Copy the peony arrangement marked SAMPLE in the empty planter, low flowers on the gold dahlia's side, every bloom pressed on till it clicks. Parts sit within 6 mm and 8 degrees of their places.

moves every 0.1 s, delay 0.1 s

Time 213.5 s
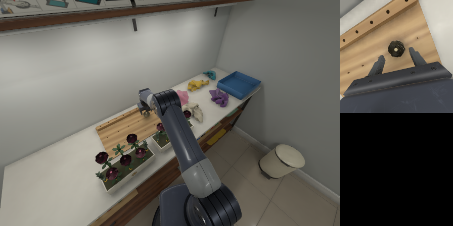C546 R450671421486595527588500547070e493576339

R498516504
R499514503
R499513503
R500507502
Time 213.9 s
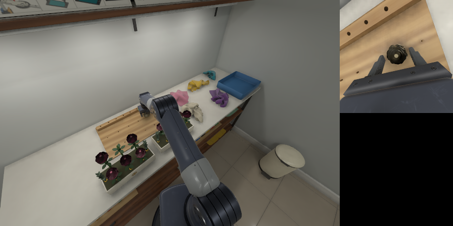C546 R448680423486595527588500547070e492584341

hold
R501499499
R501499499500500500460
R501499499500500500460
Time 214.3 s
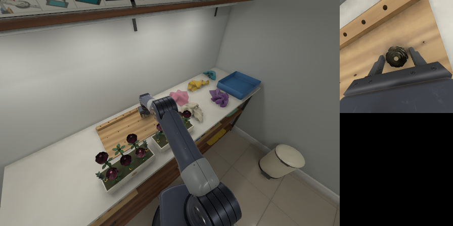C546 R448682424486595527588500547070e492586342

R501499499500500500460
R501499499500500500460
R501499499500500500490
R501499499500500501490
